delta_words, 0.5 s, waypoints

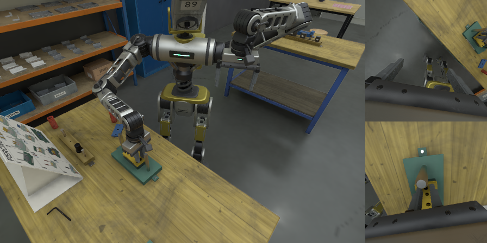R -173 699 543, 0 100 0, -57 0 -82, 19. L 189 387 629, 0 100 0, -98 0 19, 110. Base. Camera 776, 1 67 74, 100 -1 0

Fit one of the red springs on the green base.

R left 16 up 83 away 8 tipaway 0 open 33 L right 0 B500500500
